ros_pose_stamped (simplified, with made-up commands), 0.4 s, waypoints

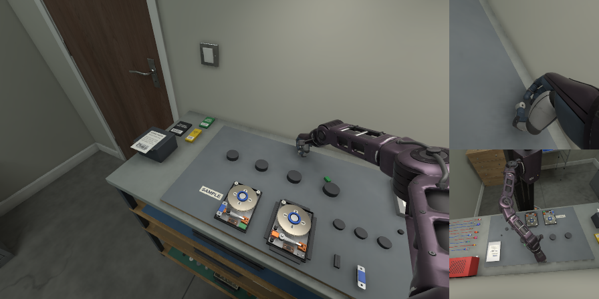R 655 -335 862, 0 0 -100, 100 0 0, 9, tips 15 24 91, 15 55 91, 6 36 62, -8 34 56, -18 33 50. Base. Camera 135 -7 1373, 73 -3 -68, -5 -100 0
pose: {position: {x: 0.6552, y: -0.3346, z: 0.8616}, orientation: {x: 0.705, y: 0.709, z: 0.001, w: 0.002}}
gripper: {position: 0.0087}
thumb: {thumb_x: 0.0150, thumb_y: 0.0243, thumb_z: 0.0909}
index: {index_x: 0.0147, index_y: 0.0549, index_z: 0.0915}
middle: {middle_x: 0.0055, middle_y: 0.0363, middle_z: 0.0625}
ring: {ring_x: -0.0082, ring_y: 0.0340, ring_z: 0.0556}
little: {little_x: -0.0178, little_y: 0.0328, little_z: 0.0503}
base: {forward: 0.0000, left: 0.0000, turn_left: 0.000}

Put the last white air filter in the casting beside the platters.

pose: {position: {x: 0.6551, y: -0.3348, z: 0.8617}, orientation: {x: 0.706, y: 0.709, z: 0.001, w: 0.002}}
gripper: {position: 0.0015}
thumb: {thumb_x: 0.0140, thumb_y: 0.0292, thumb_z: 0.0900}
index: {index_x: 0.0147, index_y: 0.0499, index_z: 0.0915}
middle: {middle_x: 0.0055, middle_y: 0.0362, middle_z: 0.0619}
little: {little_x: -0.0176, little_y: 0.0328, little_z: 0.0504}
base: {forward: -0.0002, left: -0.0001, turn_left: 0.000}
